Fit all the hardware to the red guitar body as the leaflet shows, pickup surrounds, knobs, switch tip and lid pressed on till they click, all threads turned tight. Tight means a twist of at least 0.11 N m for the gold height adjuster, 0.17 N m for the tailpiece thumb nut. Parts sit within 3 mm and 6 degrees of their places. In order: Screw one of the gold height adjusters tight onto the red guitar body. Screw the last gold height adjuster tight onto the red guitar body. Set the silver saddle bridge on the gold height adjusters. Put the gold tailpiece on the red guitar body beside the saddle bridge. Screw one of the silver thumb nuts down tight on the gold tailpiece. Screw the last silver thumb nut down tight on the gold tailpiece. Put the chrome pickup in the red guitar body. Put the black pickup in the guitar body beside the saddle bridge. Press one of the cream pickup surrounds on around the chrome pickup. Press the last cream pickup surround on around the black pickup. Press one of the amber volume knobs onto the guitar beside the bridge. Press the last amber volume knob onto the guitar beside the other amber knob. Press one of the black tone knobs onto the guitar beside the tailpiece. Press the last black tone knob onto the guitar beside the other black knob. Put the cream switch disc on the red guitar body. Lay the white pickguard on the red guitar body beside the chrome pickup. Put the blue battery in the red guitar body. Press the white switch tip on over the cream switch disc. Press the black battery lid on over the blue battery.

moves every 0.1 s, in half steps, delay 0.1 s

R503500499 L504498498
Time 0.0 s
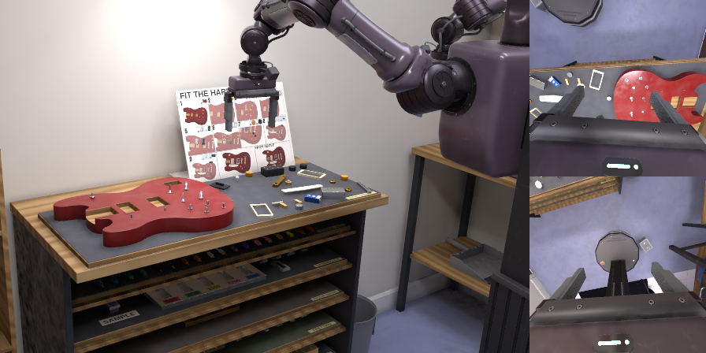C519 R620595673500600500589500546110e694496678 L498605651500600500411500454110e529519584

R512500503500502500500e505506511
R523498508499506502500e520514523
R541498518499514502500e536524536
R559500528500524500500e550536544
R568500532500530500500e560542540 L504498501
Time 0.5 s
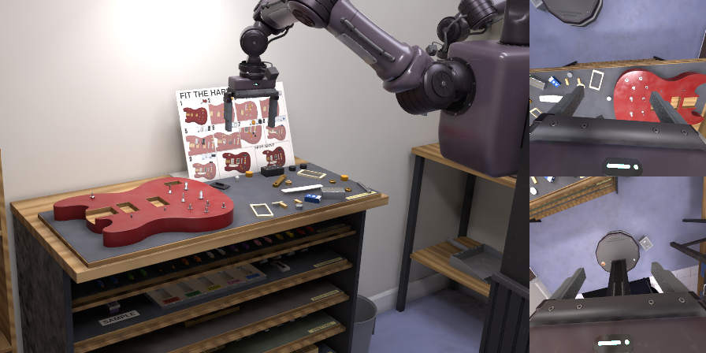C519 R628595677500600500593500536110e703501685 L498605651500600500411500454110e529519584

R570498533500532500500e565540529
R570498533501532498500e564542524
R571500534501532498500e563542514
R569500534501532498500e563534499
R567498533501532498500e559530492
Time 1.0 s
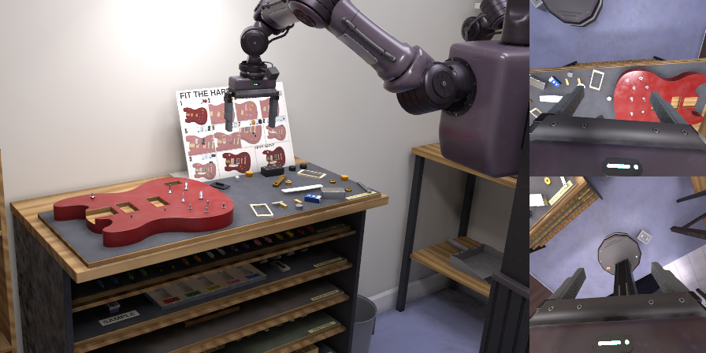C519 R646595687499600500600501506110e722513690 L498605651500600500411500454110e529519584

R557498527500524500500e546526493
R541498518500514500500e531518494
R524500511
hold
R503498499
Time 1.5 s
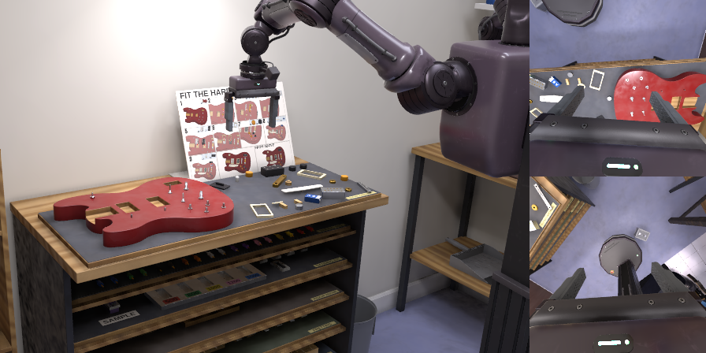C519 R655595691499600499600501494110e731518688 L498605652500600500411500454110e529519584

hold
hold
hold
hold
R505498496
hold
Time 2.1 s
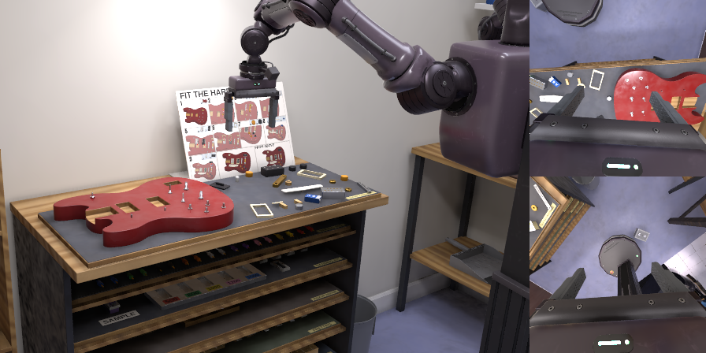C519 R655595691500600500600500494110e731518688 L498605651500600500411500454110e529519584

R504500498
hold
hold
B501500499
B505503496
B513508491
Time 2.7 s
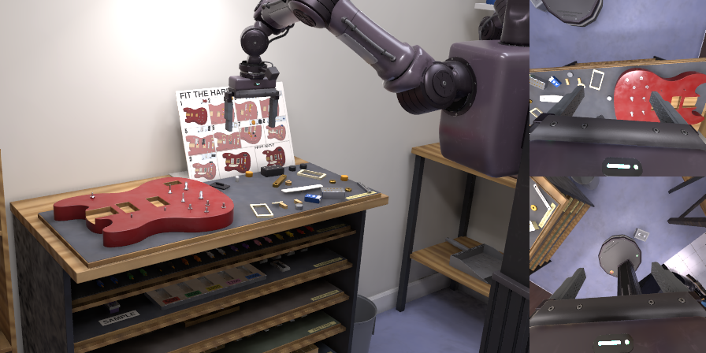C519 R656594692499600500600501493110e731518688 L498604653500600500411500454110e528519586

B523514484
B532519478
R492500504 B538522473
B543525470
B547527467
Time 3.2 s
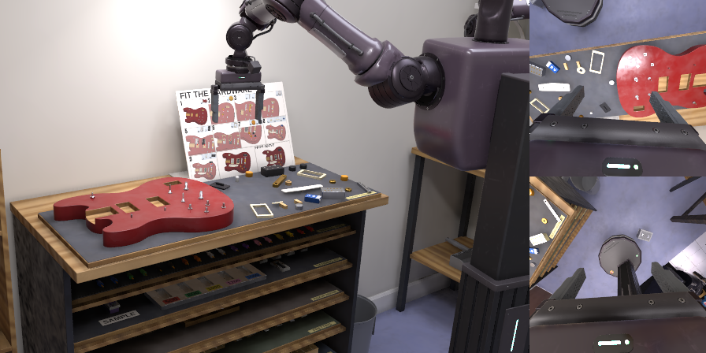C519 R646595702500600500599500485110e720518692 L485605677500600500407500462110e510519608

B549528466
B549528466
B547527467
B544525469
B539522472
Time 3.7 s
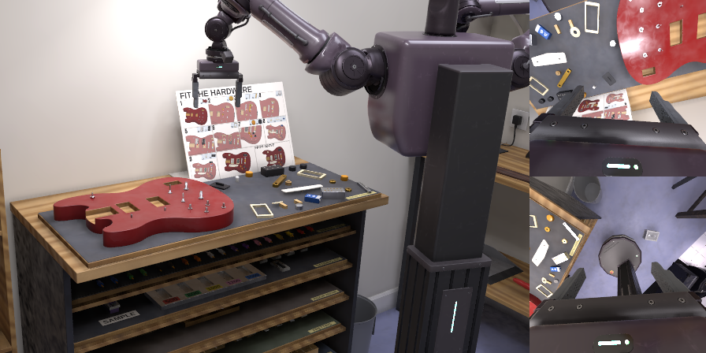C519 R633595719500600500596500472110e707518699 L471605715500600500403500474110e487519642

B533519477
B525515482
B516510488
B507504495
hold
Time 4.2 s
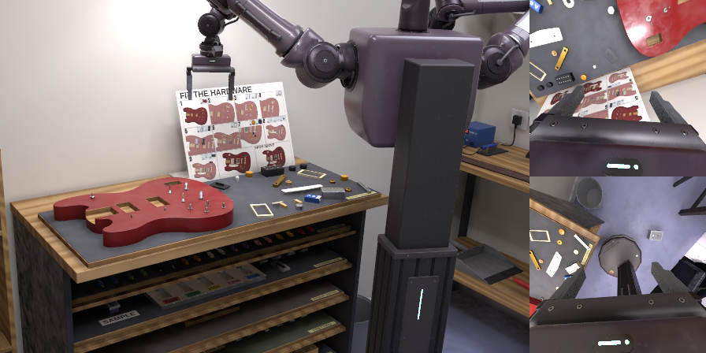C519 R629595727500600500594500467110e701519702 L466605733500600500402500480110e478519659

hold
hold
hold
hold
hold
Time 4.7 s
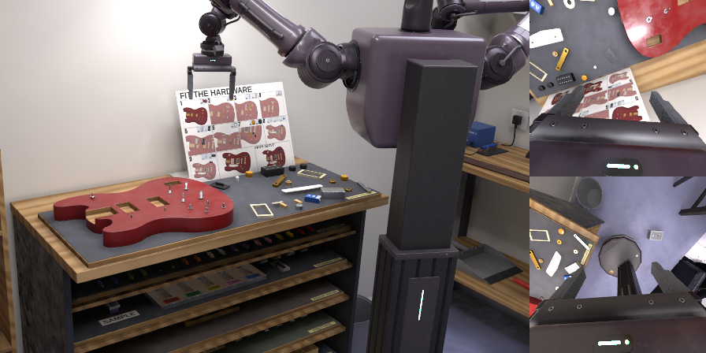C519 R629595727500600500594500467110e701518703 L467605732500600500402500480110e478519659

hold
hold
hold
hold
R503494499e498492503 L503492499e503494507
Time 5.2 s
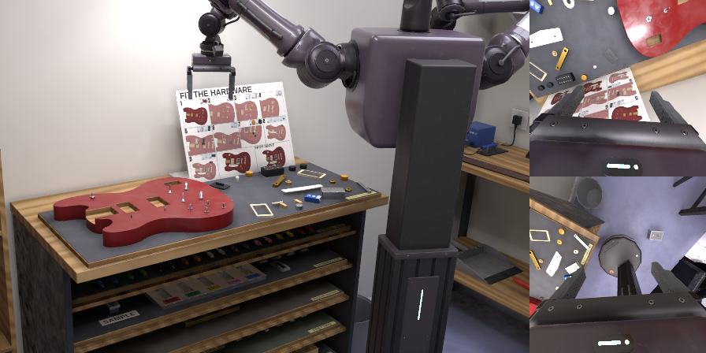C519 R629594727500600500594500467110e701518703 L467605732500600500402500480110e478519659

R500480500e498480503 L502480501e503480507
R501464498e496466502 L501464498e501466506
R502452497e497458501 L501452496e502458504
R503450495e497456501 L503448495e504456505
R502454497e497456501 L502452497e503456507
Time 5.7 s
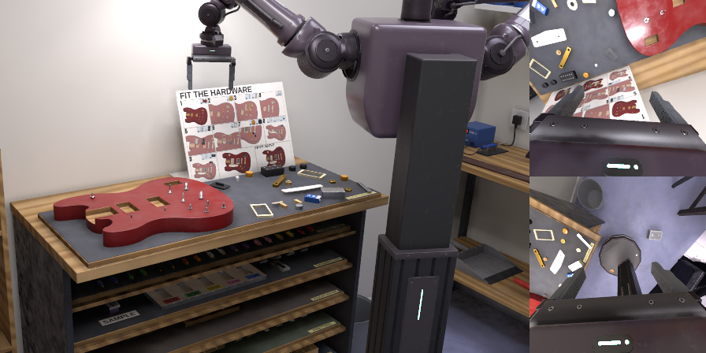C519 R629584727500600500594500467110e701509702 L466595732500600500402500480110e479510659

R501458498e496458502 L503456499e503458507
R503462499e498460503 L503460499e501462506
R503462499e498460503 L501462498e501462506
R502462497e498460503 L501462498e501460506
R502464497e497460505 L502462497e501462506
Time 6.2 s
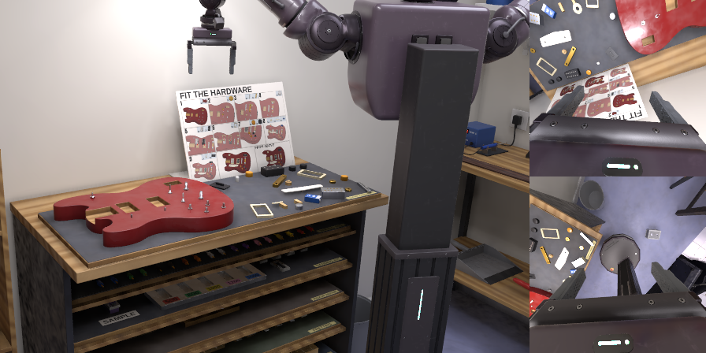C519 R629573727500600500594500467110e701498702 L466584733500600500402500480110e479499659

R502472497e497462508 L503470495e498466506
R502486497e497476508 L502484497e498478506
hold
hold
hold
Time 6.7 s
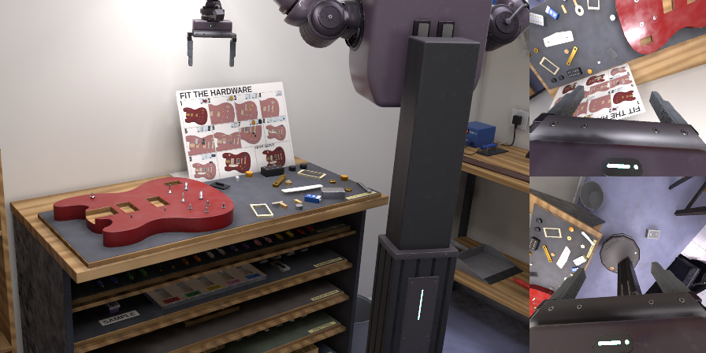C519 R629570727500600500594500467110e701493703 L466580732500600500402500480110e478494659

hold
hold
hold
L497498493500498500500
L491500489501496498500
L485504483504492498500
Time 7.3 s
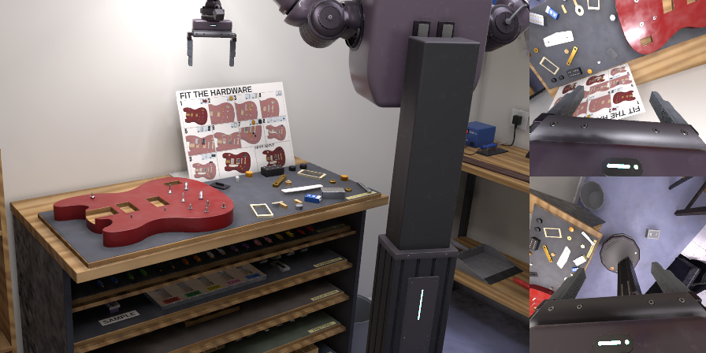C519 R629570727500600500594500467110e701493703 L466580732500600500402500479110e478495658

L481506478505490496500
L477510473504488493500e490512476
L474514470504486493500e489514473
L476520467506484492500e485524468
L480528465507482490500e481532463
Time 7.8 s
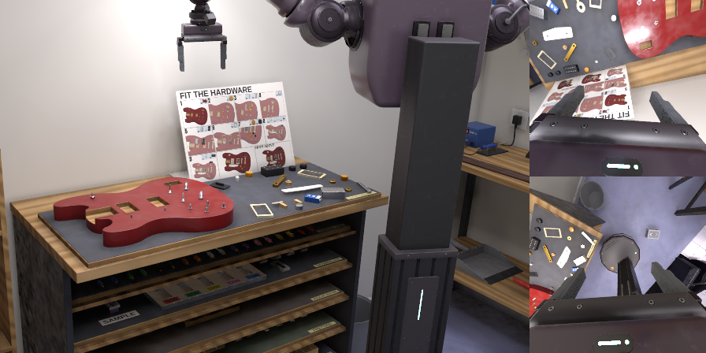C519 R629570727500600500594500467110e701493703 L459584725507600505406508467110e474500649

L485536465505482489500
L492544468506484487500
L501552470507484483500
L516560477506486480500
L530566484506488480500
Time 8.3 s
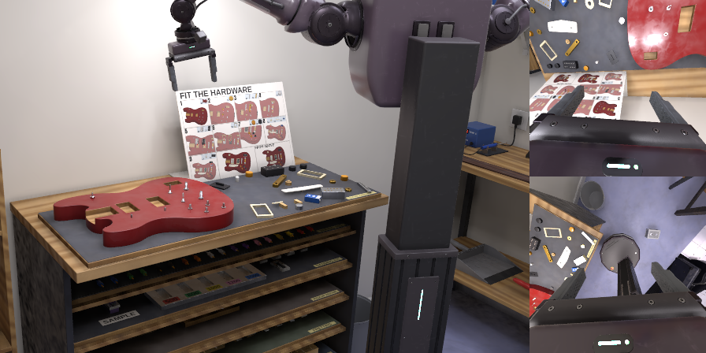C519 R629570727500600500594500467110e701493703 L457596717518597513414522454110e468515638

L548572494506492477500e485572483
L565574508505494475500e485584494
L581572519505498475500e488586507
L598568530505504475500
L614562539504508476500e493590532
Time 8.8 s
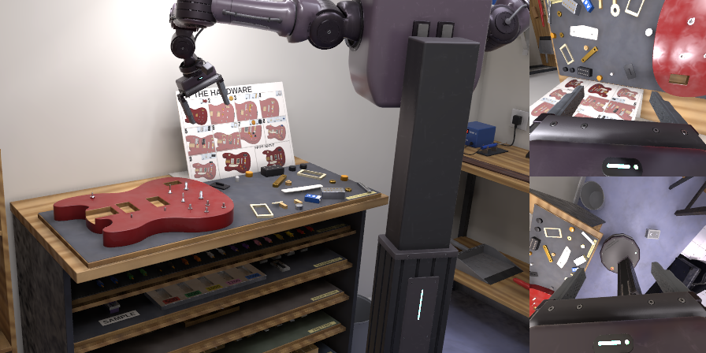C519 R629570727500600500594500467110e701493703 L473616720540590519424543452110e464537637

L628552546505514479500e500582546
L644540554506520480500e505576561
L651532552505522482500e509570572
L651518552505526486500e514556582
L653506546506530492500e519540593
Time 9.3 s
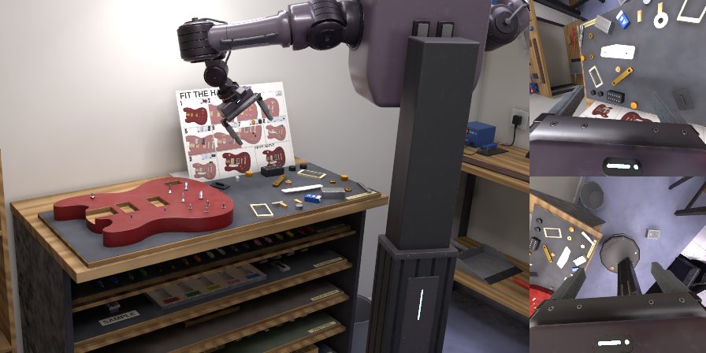C519 R629570727500600500594500467110e701493703 L510629734559580513427560466110e466556654

L647498537507534497500e524526596
L640494525507534500500e528510598
L630492518507536504500e534500600
L617492509508536510500e540488602
L600494502509536516500e543474597
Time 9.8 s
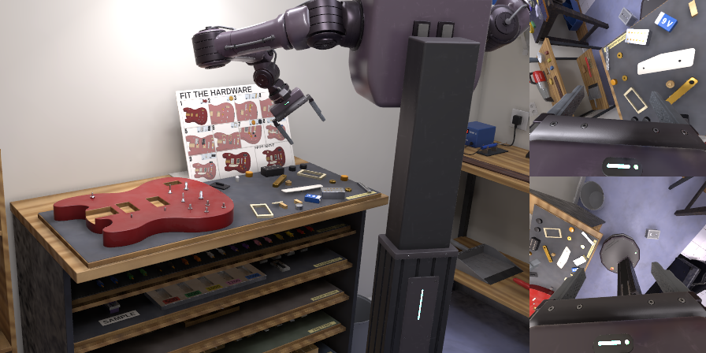C519 R629570727500600500594500467110e701493703 L551629742560580496420560498110e474558681

L580494499509534518500e544462588
L563496497510532521500e547458580
L547500495510530524500e550452572
L531502494512528525500e548444561
L516502498512524525500e548444554
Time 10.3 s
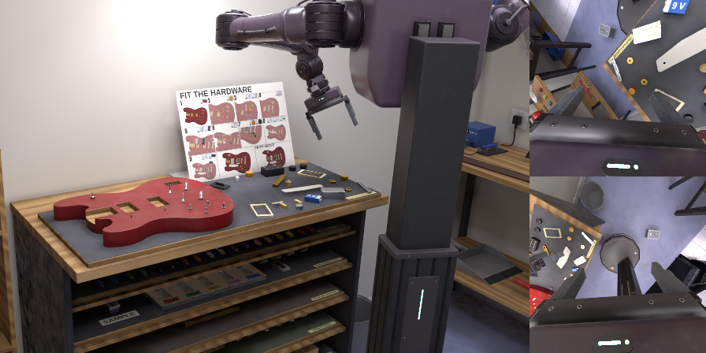C519 R629570727500600500594500467110e701493703 L567628742541590489414543526110e487545702

L503504502511522527500e551444546
L495502504511520527500e548450540
L487500505512516525500e543452529
L483500508511514522500e542452524
L480498508510512521500e540456520
